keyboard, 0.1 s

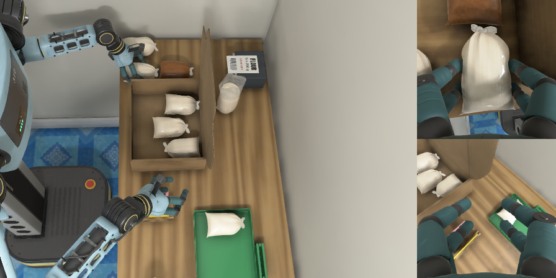R 11 1202 370, 57 67 48, 74 -15 -66, 39, tips 18 -28 131, 19 28 131, -19 28 131, -19 -28 131. L -133 1427 894, 45 89 -9, -4 -9 -100, 58, tips 19 36 131, 19 -38 131, -19 -38 131, -19 39 131. Base. Camera 1465, 8 91 40, 100 -9 0

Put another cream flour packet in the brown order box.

L> r11 x20 thumb 0 -2 0 index 0 2 0 middle 0 1 0 ring 0 -1 0
